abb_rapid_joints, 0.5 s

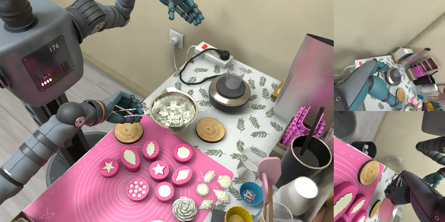R joints 69 36 -75 129 76 -51 -74, 334 80 95, 60 52 -61, -76 62 -23, 0, tips 14 44 123, 20 49 125, 5 47 126, -12 47 121, -27 52 109. L joints -33 46 98 140 87 -94 104, 281 392 255, 80 -46 -39, -33 -87 35, 96, tips 15 12 123, 21 -106 124, 4 -106 125, -13 -107 122, -28 -104 102. Torso joints 585. Camera 688 -220 729, -38 48 -79, 78 62 0
T_ROB_R: MoveAbsJ [69.4,35.9,-75.1,129.2,76.5,-50.7,-73.9], vmax, fine, tool0;
T_ROB_R: g_MoveTo 0.0;
T_ROB_R: Set_thumb [13.9,43.5,123.0];
T_ROB_R: Set_index [20.5,48.9,125.2];
T_ROB_R: Set_middle [5.4,47.4,125.5];
T_ROB_R: Set_ring [-12.3,47.1,121.5];
T_ROB_R: Set_little [-27.4,52.1,108.9];
T_ROB_L: MoveAbsJ [-33.4,45.7,97.7,139.7,86.6,-94.4,103.6], vmax, fine, tool0;
T_ROB_L: g_MoveTo 96.0;
T_ROB_L: Set_thumb [15.0,12.0,123.1];
T_ROB_L: Set_index [21.1,-105.6,124.2];
T_ROB_L: Set_middle [4.0,-106.2,125.3];
T_ROB_L: Set_ring [-12.6,-106.9,121.5];
T_ROB_L: Set_little [-28.2,-104.4,102.2];
Set_torso [584.6];

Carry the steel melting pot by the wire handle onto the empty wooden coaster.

T_ROB_R: MoveAbsJ [65.8,51.8,-68.8,127.0,112.2,-60.1,-120.9], vmax, fine, tool0;
T_ROB_R: Set_thumb [19.0,70.5,109.4];
T_ROB_R: Set_index [19.2,30.5,116.3];
T_ROB_R: Set_middle [5.2,39.7,120.8];
T_ROB_R: Set_ring [-11.8,44.3,120.1];
T_ROB_R: Set_little [-27.3,52.0,108.8];
T_ROB_L: MoveAbsJ [-33.4,45.7,97.6,139.6,86.5,-94.3,103.5], vmax, fine, tool0;
